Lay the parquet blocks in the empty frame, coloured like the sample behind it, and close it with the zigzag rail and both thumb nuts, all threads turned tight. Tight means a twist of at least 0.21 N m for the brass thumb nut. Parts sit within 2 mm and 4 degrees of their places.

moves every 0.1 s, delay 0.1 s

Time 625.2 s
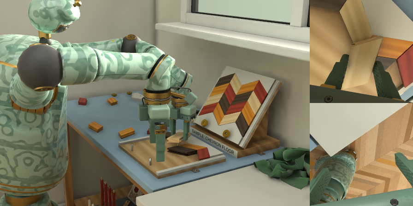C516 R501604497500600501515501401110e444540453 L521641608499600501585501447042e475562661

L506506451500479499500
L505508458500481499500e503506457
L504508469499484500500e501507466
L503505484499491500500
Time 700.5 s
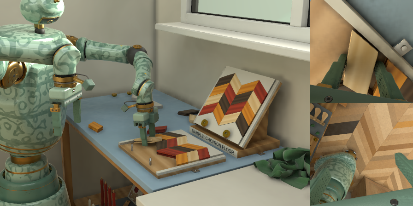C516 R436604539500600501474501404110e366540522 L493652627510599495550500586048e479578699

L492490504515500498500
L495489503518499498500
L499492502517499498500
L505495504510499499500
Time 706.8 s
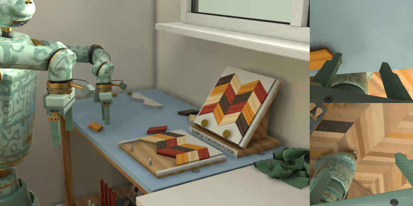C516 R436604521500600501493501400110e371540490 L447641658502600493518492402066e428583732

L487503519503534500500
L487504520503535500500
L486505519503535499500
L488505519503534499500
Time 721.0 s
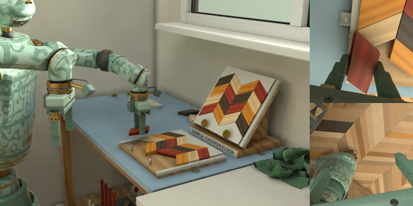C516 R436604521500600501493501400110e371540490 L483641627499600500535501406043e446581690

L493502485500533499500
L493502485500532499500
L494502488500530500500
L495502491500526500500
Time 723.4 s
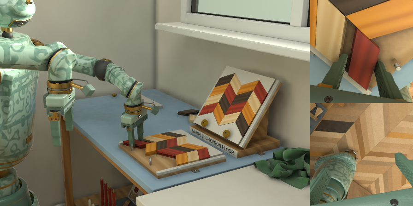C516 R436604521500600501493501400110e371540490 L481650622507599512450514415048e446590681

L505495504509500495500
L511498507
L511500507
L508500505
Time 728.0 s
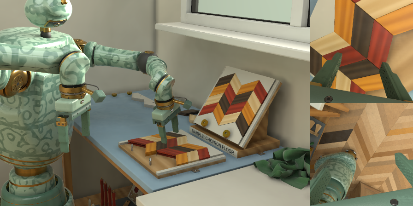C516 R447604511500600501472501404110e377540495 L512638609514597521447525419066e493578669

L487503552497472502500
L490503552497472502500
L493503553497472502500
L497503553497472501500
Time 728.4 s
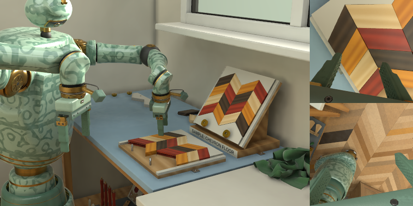C516 R447604511500600501472501404110e376540495 L506639631504598519484519403066e493576692

L501503552497473500500
L505503552497473500500
L510503551497473500500
L515502550497473500500
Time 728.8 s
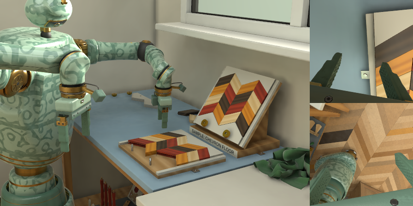C516 R447604511500600501472501404110e376540495 L506641654497599513525514404066e487575715

L519501548498473499500
L522500546498473498500
L526499544498473498500
L530499542498473498500
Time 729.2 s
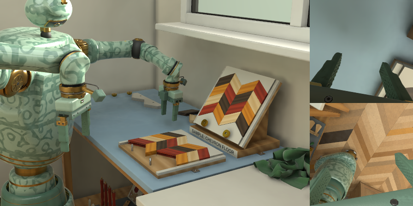C516 R447604511500600501472501404110e376540495 L514641676494600507562509422066e477575731

L533500539498473498500
L535500537498473497500
L537502535499474497500
L538504533499474497500
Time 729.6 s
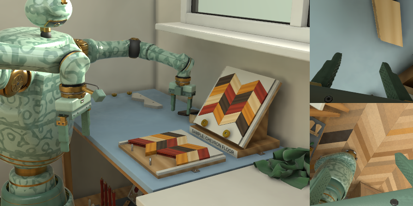C516 R447604511500600501472501404110e376540495 L528642693495600501589505455066e473575735

L533506526500476497500
L526507518500479497500e508500490
L515504509500488497500
hold
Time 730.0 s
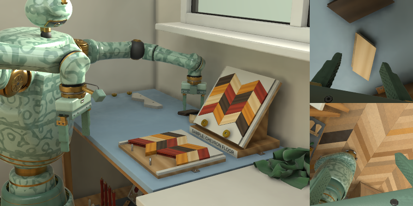C516 R447604511500600501472501404110e376540495 L543644706498600500599501490066e477576731

hold
hold
L500500500500500500500
hold
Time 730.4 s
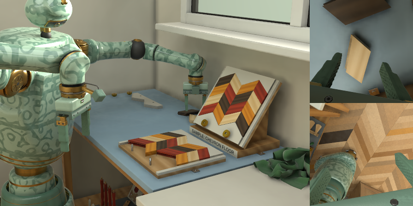C516 R447604511500600501472501404110e376540495 L544645706500600500600500493066e477576731

L498506496
L494518490500499500500
L494524489
L497520493
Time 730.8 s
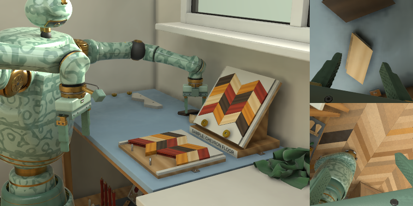C516 R447604511500600501472501404110e376540495 L543648705500600500600500494066e477578731

L499512497
L499506499
hold
hold
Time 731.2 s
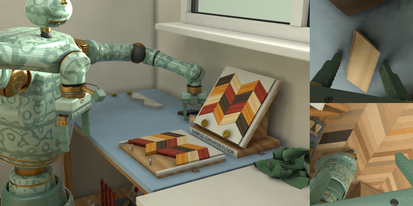C516 R447604511500600501472501404110e377540495 L542655702500600500600500494066e478580730

L500499501500500500464
hold
L500500500
hold
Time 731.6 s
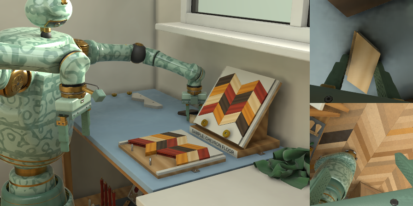C516 R447604511500600501472501404110e376540495 L542655703500600500600500494043e478580730

hold
hold
L499487500
L497473498500502500500
L485467490500510500500
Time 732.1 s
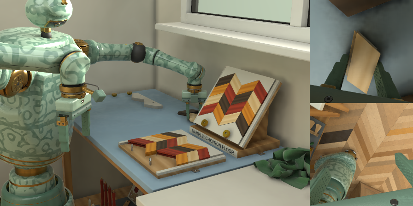C516 R447604511500600501472501404110e376540495 L542651703500600500600500493043e477580730

L472470481500518500500
L464481474500522500500
L461493469500523501500
L461499465501522501500
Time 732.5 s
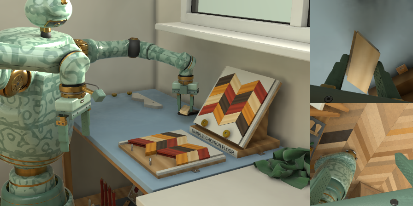C516 R447604511500600501472501404110e377540495 L528641691500600500593500463043e472575737

L462500463500522501500e501497499
L464500461500523501500
L466500460500523500500
L469501458500523500500
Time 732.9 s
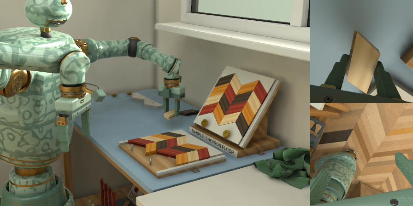C516 R447604511500600501472501404110e377540495 L514641677500600501578500437043e473574736

L472500455500522501500
L475500454500522501500
L478500453499522501500
L481500451499522500500
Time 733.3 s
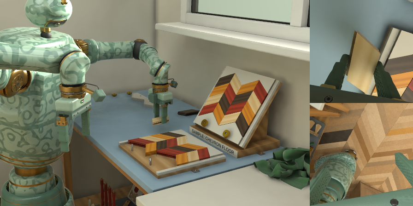C516 R447604511500600501472501404110e377540495 L501641654499600500548501412043e483576723

L485499450500522500500
L489499449500522500500
L492499449499522500500
L495499449499522500500
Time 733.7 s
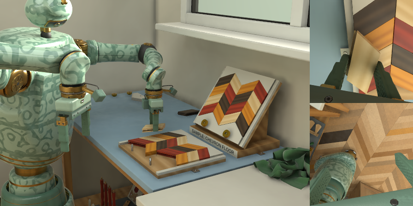C516 R447604511500600500472501404110e377540495 L497641634499600501520501402043e490577708

L499499449499522500500
L502499449500523500500
L505500449500522500500
L508502449499522499500
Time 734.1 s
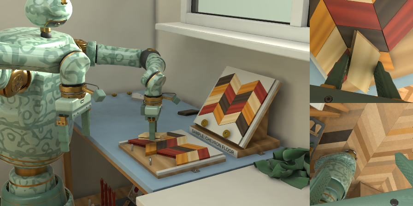C516 R447604511500600500472500404110e377540495 L497641611499600501485501401043e494580686

L509503451499522499500
L509505460499520500500
L509505470499517500500
L506504484499510499500
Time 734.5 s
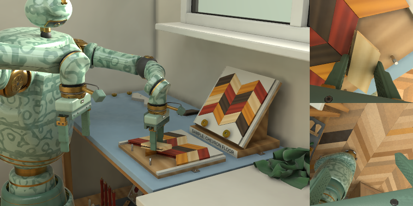C516 R447604511500600501472501404110e377540495 L501643592498600501455500411043e491584664

hold
hold
hold
hold
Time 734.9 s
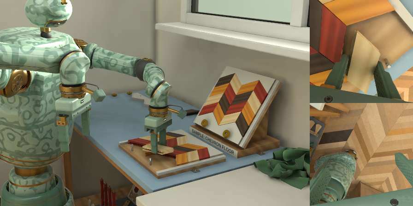C516 R447604511500600501472501404110e377540495 L502643589500600500450500414043e490585660

hold
L499511500
L498522499
L498520500
L500511501
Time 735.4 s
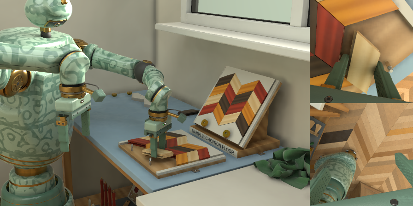C516 R447604511500600501472501404110e376540495 L501649589499600501450500414043e489588660

L500505501
L500502501499500500510
L500500501500500500505
hold
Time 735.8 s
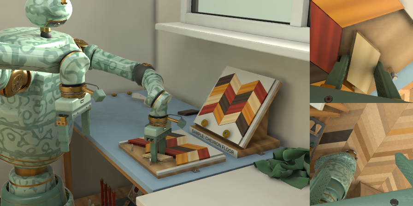C516 R447604511500600501472501404110e376540495 L501652589499600500450500414044e488590660

hold
L499499500501500499500
L499495500506500496500
L499491500512501493500
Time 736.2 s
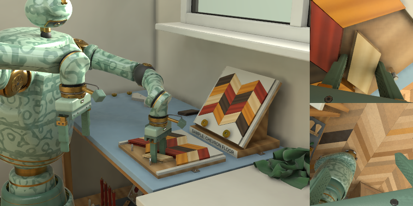C516 R447604511500600501472501404110e377540495 L501652589500600501450501414048e488590659

L499491500514501491500
L500492502513500492500
L503495507508500495500
L506498510503500498500
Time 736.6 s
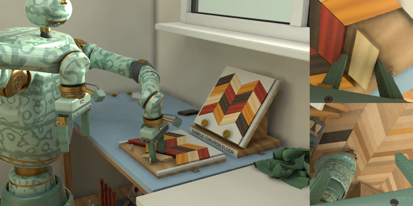C516 R447604511500600501472501404110e377540495 L501649589511597520450523416048e486584650

L506499510
L505499508
hold
L500500501
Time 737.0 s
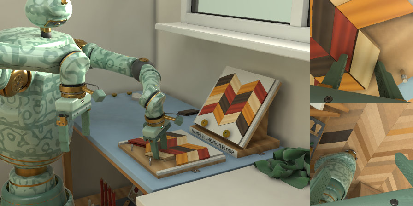C516 R447604511500600501472501404110e377540495 L504648593513597522451526417048e487584652

hold
hold
L497491496e499491495
L494482492
L495475494
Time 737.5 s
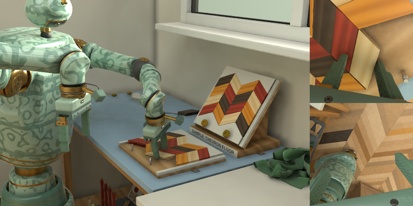C516 R447604511500600501472501404110e376540495 L504647593513597522451526417048e487582652

L498475501500498500518
L501484518499485500500
L501496534498472501500
L502501541498467501500
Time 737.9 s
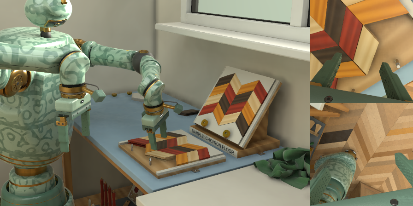C516 R447604511500600501472501404110e377540495 L503638594511597523459525412066e488575653

L502502541498465501500
L503502540498465501500
L504502541498465501500
L504502541498465500500
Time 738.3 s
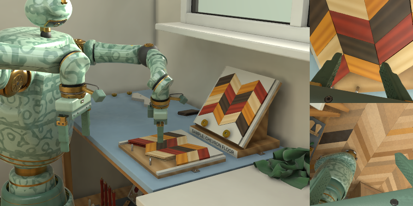C516 R447604511500600501472501404110e376540495 L504638612498598522508522403066e493572671

L504502540498466500500
L505502539499466500500
L506502539499465499500
L507501539499466499500
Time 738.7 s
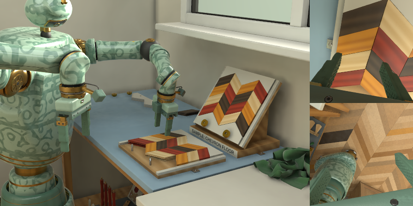C516 R447604511500600501472501404110e376540495 L505640630489598515556519420066e494569690

L508501539499466499500
L509502539499466498500
L509502538499466498500e487495538
L509502538499466498500e486494534
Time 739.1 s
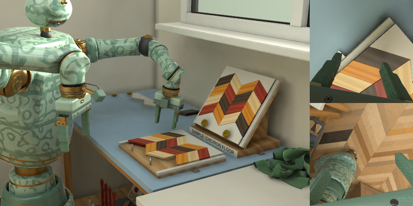C516 R447604511500600501472501404110e376540495 L509640647486599506590515459066e489568708

L510501539500466498500e484498534
L511501539500466498500e483500532
L512501538500467498500e483499528
L512500538500467498500
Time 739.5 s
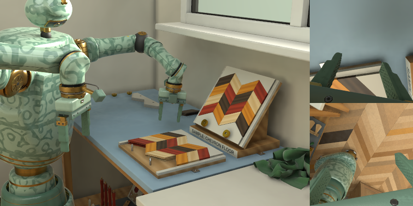C516 R447604511500600501472501404110e376540495 L513641664488599499599512511066e482567724

L512499539501466498500
L513499539501466499500
L514500539501466499500
L513500538502466499500
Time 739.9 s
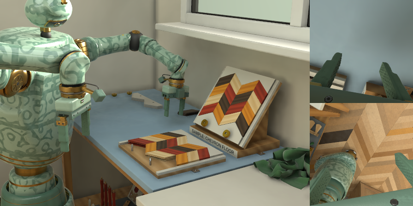C516 R447604511500600501472501404110e376540495 L519641681493600494580509559066e474567734

L514499538502466499500
L515499538502466499500
L515500538502467499500
L515500539502466499500
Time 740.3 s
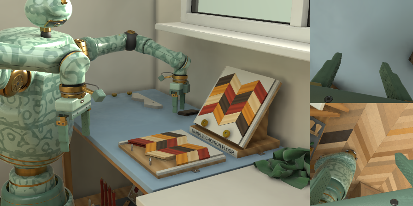C516 R447604511500600501472501404110e376540495 L525641698497600494540506592066e468567740

L515500538502466499500e497497503
L515503537503467500500
L515505536503467501500
L513507530502469501500
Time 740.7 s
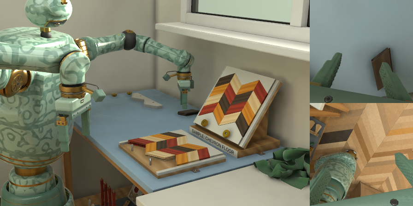C516 R447604511500600501472501404110e376540495 L532642715500600497488503599066e467567742

L510506523502474500500
L505503513501484500500
hold
hold
